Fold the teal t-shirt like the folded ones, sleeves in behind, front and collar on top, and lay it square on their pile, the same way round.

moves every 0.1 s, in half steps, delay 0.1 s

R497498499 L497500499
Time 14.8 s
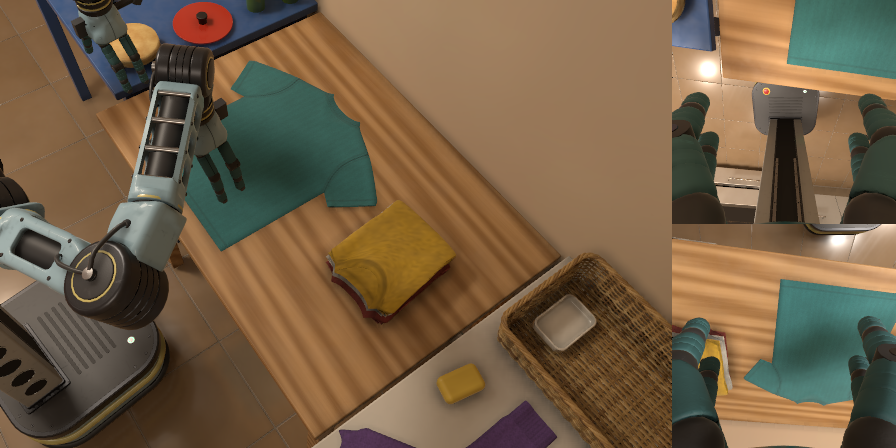C560 R457712399500600500433500574112t519434631i519566631m481566631r481434631e442672326 L408720465500600500567500426112t519566631i519434631m481434631r481566631e344677505

B503498499
B511491495
B523482490
B534474485
L511502498 B541467481
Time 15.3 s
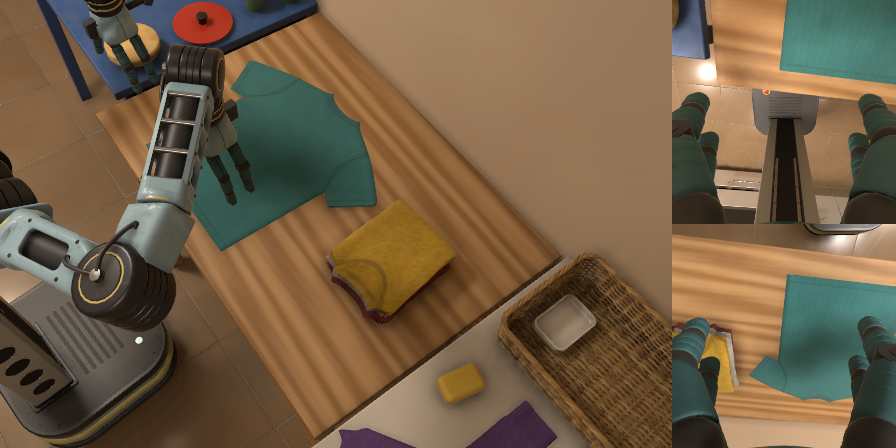C560 R464711397501600500434500575112t519434631i519566631m481566631r481434631e447672325 L416720464501600500566500425112t519566631i519434631m481434631r481566631e351677505

B546463479
B549461478
B548462479
B544465481
B537471483
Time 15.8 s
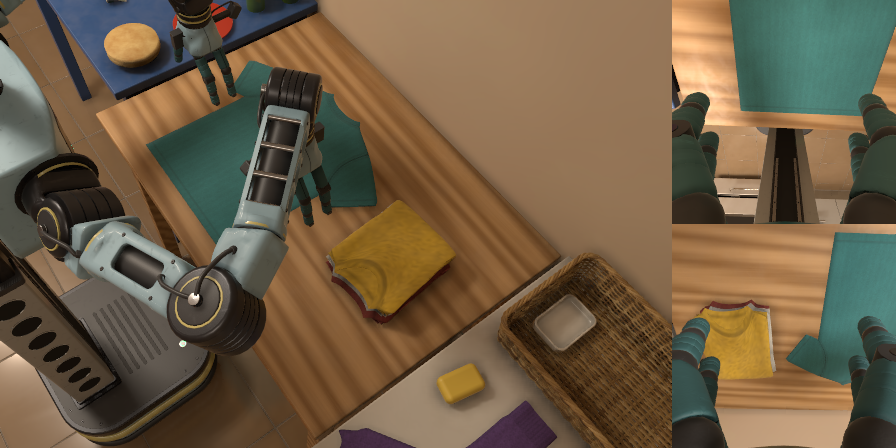C560 R497712388500600500440500580112t519434631i519566631m481566631r481434631e472672318 L454720458500600500560500420112t519566631i519434631m481434631r481566631e390676505

B528478487
B517486492
hold
hold
hold
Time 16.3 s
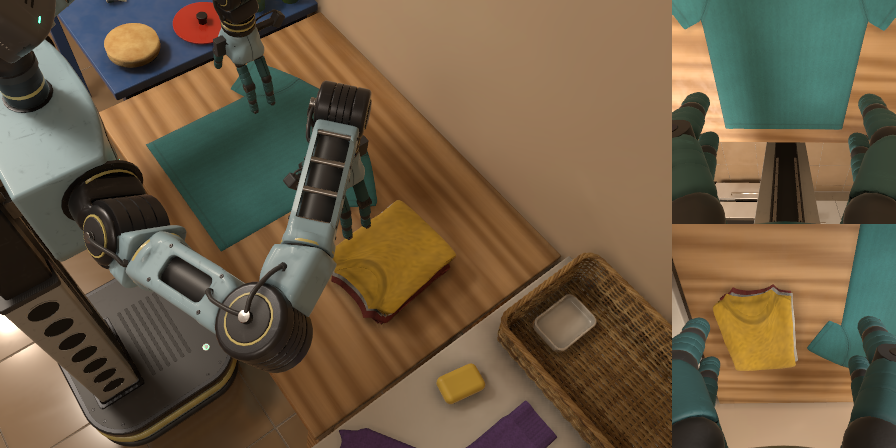C560 R510712384500600500443500582112t519434631i519566631m481566631r481434631e485672313 L469720455500600500557500418112t519566631i519434631m481434631r481566631e410676504

hold
hold
hold
hold
L494498501
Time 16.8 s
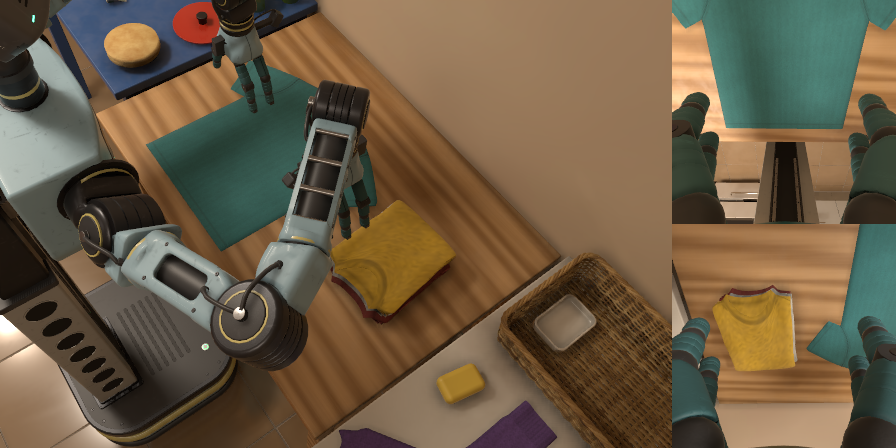C560 R510712384500600500443500582112t519434631i519566631m481566631r481434631e485672313 L469720455500600500557500418112t519566631i519434631m481434631r481566631e410677504

hold
hold
R498500501
hold
hold
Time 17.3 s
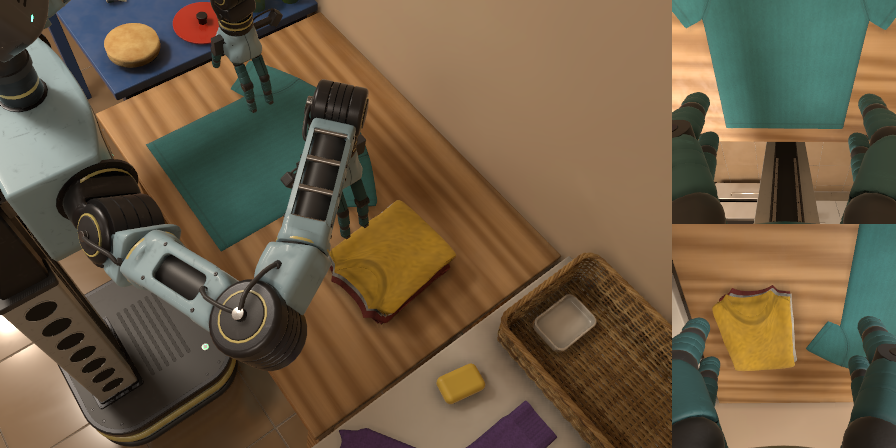C560 R510712384500600500443500582112t519434631i519566631m481566631r481434631e485672313 L469720455500600500557500418112t519566631i519434631m481434631r481566631e410676504

R501502509500494500500t500502500i500498500m500498500r500502500 L496502489500492500500t500498500i500502500m500502500r500497500
R507508517500488500500t500512500i500488500m500488500r500512500 L498506476500484500500t500488500i500512500m500512500r500488500
R512512525500480500500 L498512464500476500500t500488500i500512500m500512500r500488500
R517516529500476500500t500511500i500489500m500489500r500511500 L498514457500472500500t500489500i500511500m500511500r500489500
R517520534500472500500t500511499i500490499m500490499r500510499 L498518453500468500500t500489500i500511500m500511500r500489500
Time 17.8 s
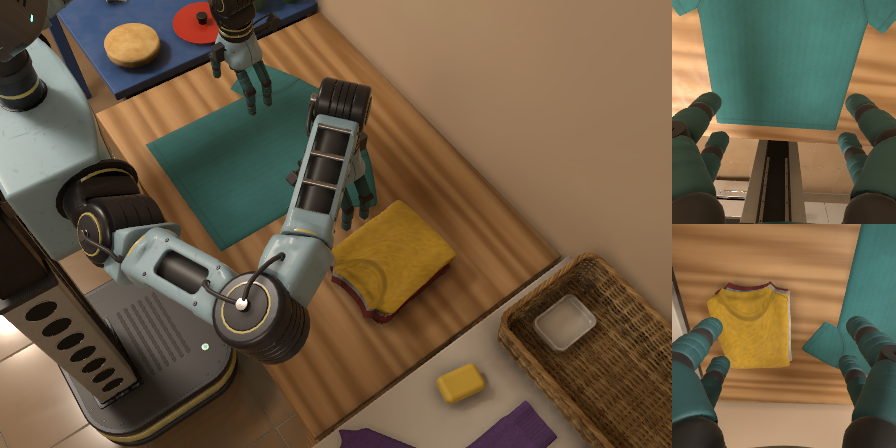C560 R511713386499600500437500578094t519445631i519555632m481555632r481445632e486670315 L469721452500600500564500423094t519555631i519445631m481445631r481555631e412676502

R519524537501470497500t500511500i500489500m500489500r500511500 L498520448499466498500t500489500i500511500m500511500r500489500
R520528539501468497500t500511500i500489500m500489500r500511500 L498524444499462498500t500489500i500511500m500511500r500489500
R521532541502466499500t500512500i500488500m500488500r500512500e524500537 L497528442499460498500t500489500i500511500m500511500r500489500
R522538543502466499500t500512500i500489500m500489500r500511500 L496532440500458500500t500489500i500511500m500511500r500489500
R524542546502464499500t500510500i500489500m500489500r500511500 L495536439500456500500t500489500i500511500m500511500r500489500
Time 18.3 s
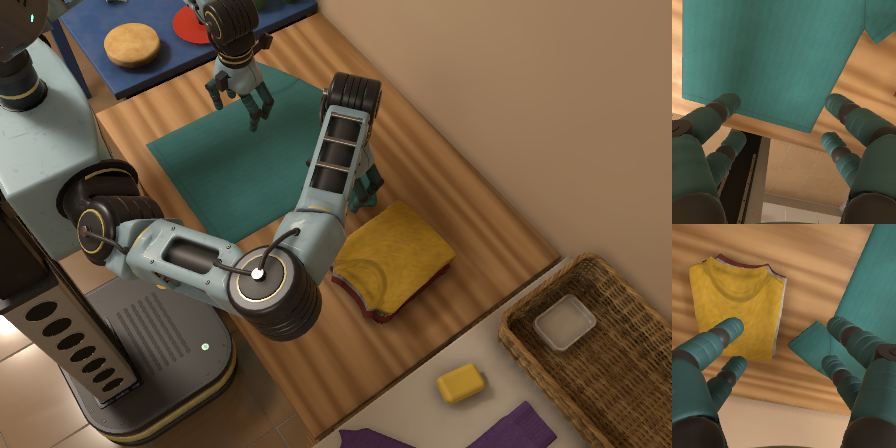C560 R516719394499600500422500563060t519463631i519540631m481540631r481460631e489668322 L469726441500600500581500442061t519538631i519460632m481460632r481540631e417677497

R524546546501462497500t500505500i500495500m500495500r500505500 L495538439500454500500t500495500i500510500m500510500r500490500
R523548547501460497500t500503500i500495500m500495500r500505500 L494540437499452498500t500496500i500505500m500505500r500495500
R523552547502460499500t500503499i500495499m500495499r500505499 L494544437499452498500t500496499i500504499m500504499r500496499
R523556547502458499500t500509498i500486497m500486497r500514497 L494546437499452498500t500490498i500513497m500513497r500487497
R523558547502458499500t500499500i500498500m500498500r500502500 L492550438499450498500t500499500i500502500m500502500r500498500
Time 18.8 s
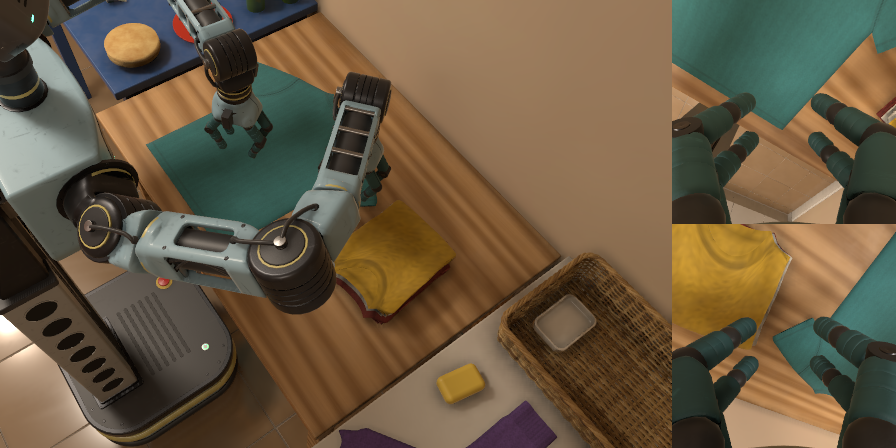C560 R521729403499600499408500540041t519472631i519530631m481530631r481470631e494668331 L468734428500600501596500471040t519527631i519471631m481471631r481529631e423678490

R523560547501458497500t500497501 L492550438497450499500
R523560547501458497500 L491552441497450499500t500504501
R522562545502460499500 L490552443500452500500t500502500
R521562544502460499500 L490552446500452500500
R518562543502460499500 L488552447500454500500r500501500
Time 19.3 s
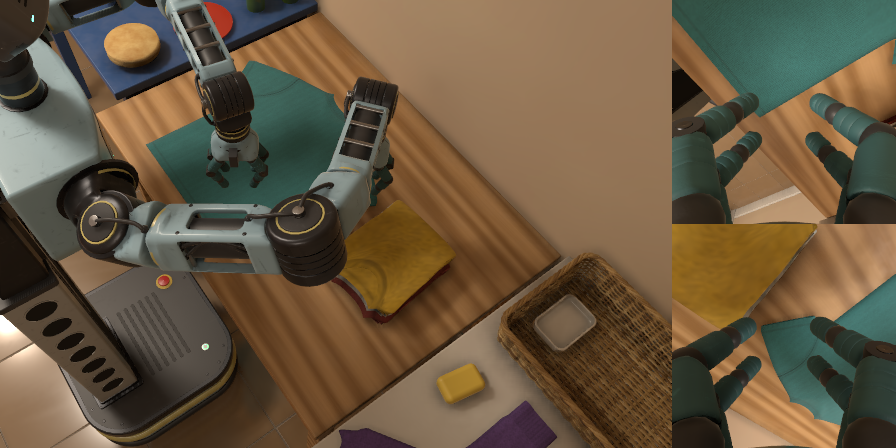C560 R526741413499600499401499512041t519471631i519528631m481528631r481472631e498671342 L467745416500600500600500505039t519528631i519473631m481473631r481527631e428682482

R517564541501462497500 L487554450499454498500
R515564538501464497500 L487554454499456498500
R514566536501466497500 L488556459499458498500
R512566532502468499500 L489556460499462498500
R513564530502470499500 L488554463499464498500
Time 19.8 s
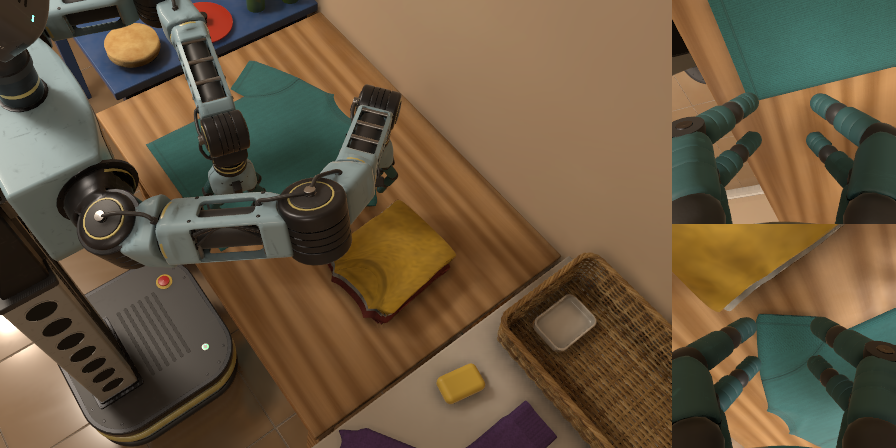C560 R530754421499600499401499486041t519471631i519528631m481528631r481472631e501677352 L466756406500600500593500536039t519528631i519472631m481472631r481528631e432687474

R511562526502472499500e503528542 L490552467499468498500
R508556526501474497500 L490546471499470498500
R506548522501478497500 L490540478500474500500
R504532514501484497500 L492528486
hold
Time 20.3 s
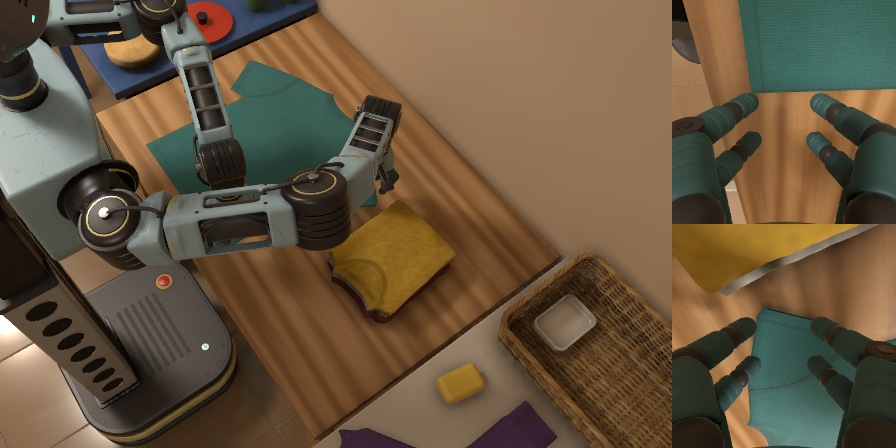C560 R532766426500600499405499468041t519471631i519528631m481528631r481472631e502683361 L464766400500600500583500555039t519528631i519472631m481472631r481528631e434692467

L496506498499496498500
L497500499
hold
hold
hold
hold
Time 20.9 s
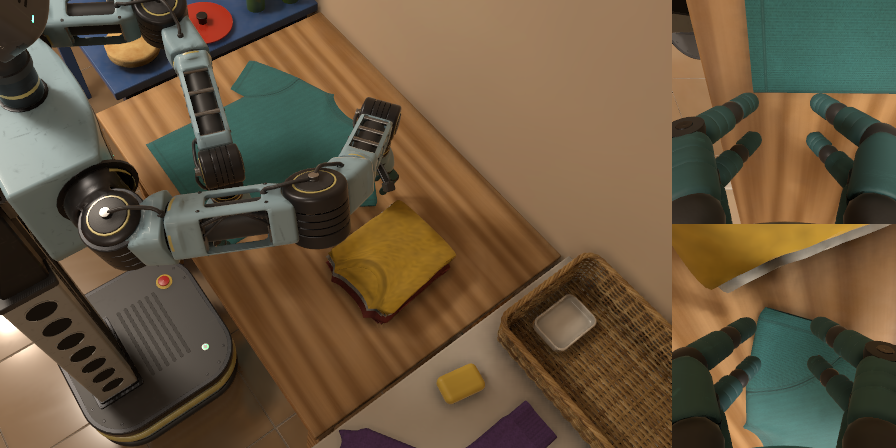C560 R532768426500600500406500466041t519471631i519528631m481528631r481472631e502684362 L464768399500600500582500557039t519528631i519472631m481472631r481528631e434693467

R496496500 L496498500
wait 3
R496510498 L498510501
R495524496 L500524500
R494538494 L502538499
R495546491 L503546498500502500500
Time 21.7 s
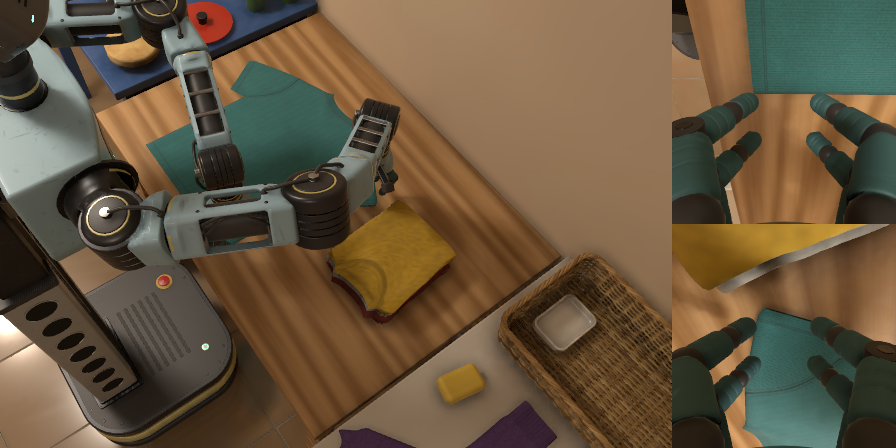C560 R532769426500600500406500466041t519471631i519528631m481528631r481472631e502685362 L464769399500600500582500557039t519528631i519472631m481472631r481528631e434693466

R495548491501502502500 L502546499
R495542491 L502542499
R494528494 L500528500500500500500
R496514498
hold
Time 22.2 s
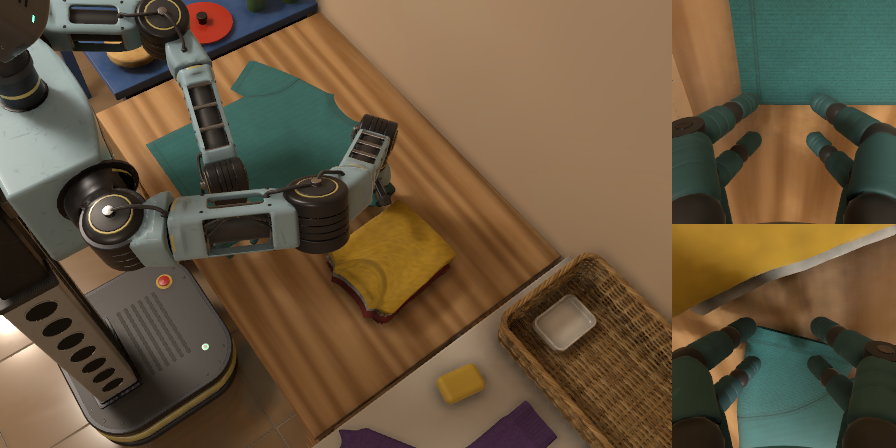C560 R532778425499600500406499466041t519471631i519528631m481528631r481472631e502689362 L465778399500600500582500557039t519528631i519472631m481472631r481528631e434698464

hold
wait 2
R497500499 L497502499
R497502499
R497504499 L496504500
R497504499 L497504502
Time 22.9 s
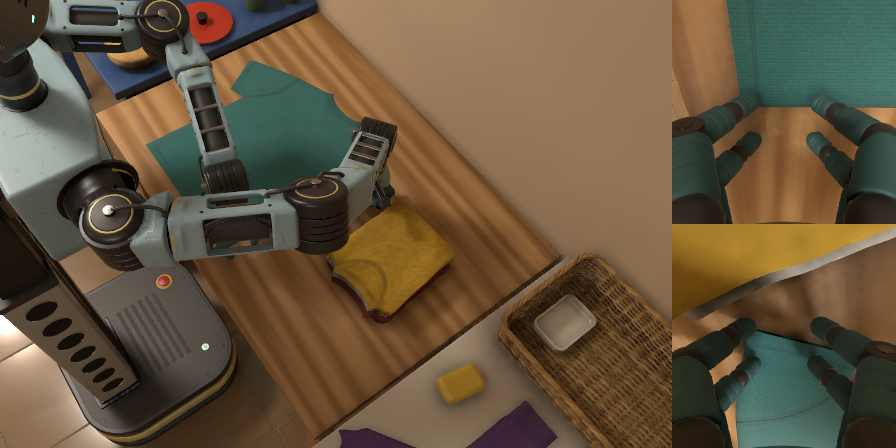C560 R531779424499600500406499467041t519471631i519528631m481528631r481472631e502689362 L465778399500600500582500557039t519528631i519472631m481472631r481528631e434698464

R498504501 L497504502
R498504501 L498504501
R497506502 L497504499
R496506500 L497504499
R496506500 L497504499
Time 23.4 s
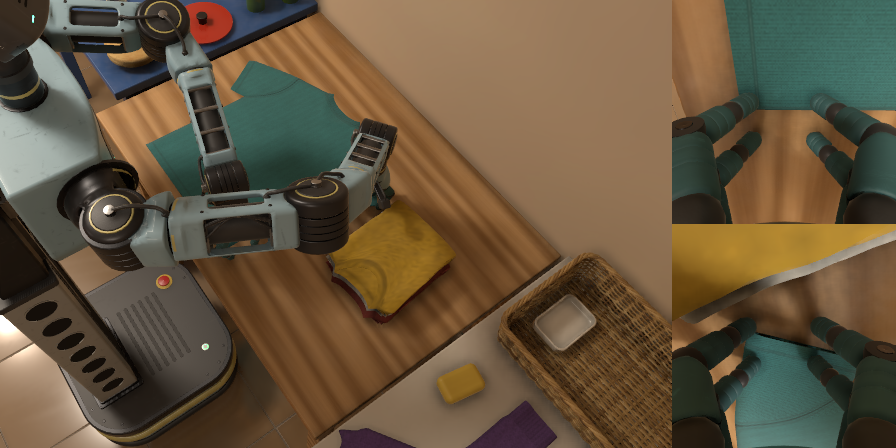C560 R532780424499600500406499467041t519471631i519528631m481528631r481472631e502690362 L465779399500600500582500557039t519528631i519472631m481472631r481528631e434699464

Rr500499500 L498504501
R497506499m500501500
Li500499500
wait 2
R498504501t500505500i500495500m500496500r500504500 Lt500495500i500505500m500506500r500495500
R501504502 L501504502
